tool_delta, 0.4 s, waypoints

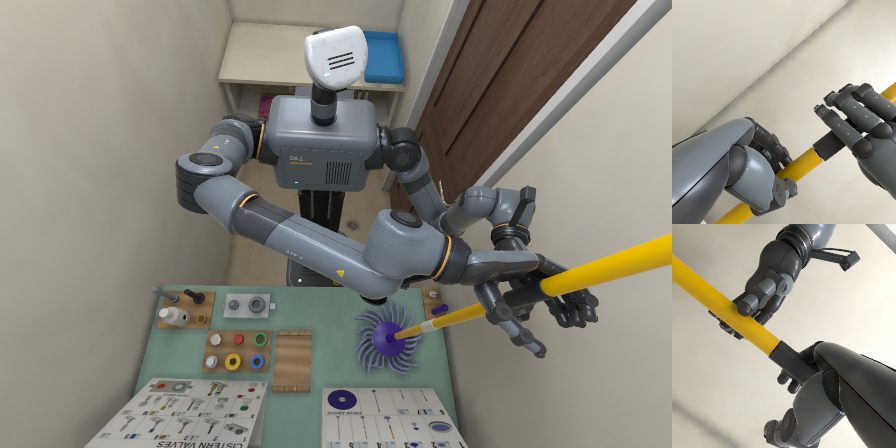R 293 361 37, 53 0 -85, 85 0 53, 46, tips 17 16 123, 26 79 124, 6 77 125, -15 76 120. L 292 464 91, -82 -1 -57, -57 3 82, 14, tips 17 -34 123, 25 -66 125, 6 -65 125, -14 -64 121. Base. Camera 2051, 6 90 44, 100 -6 0

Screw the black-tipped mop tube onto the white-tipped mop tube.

R500517514501500500496t500500500i499492500m500499500r500501500 L495499497500499499486t509451466i497533484m500518492r500508497 B500500500
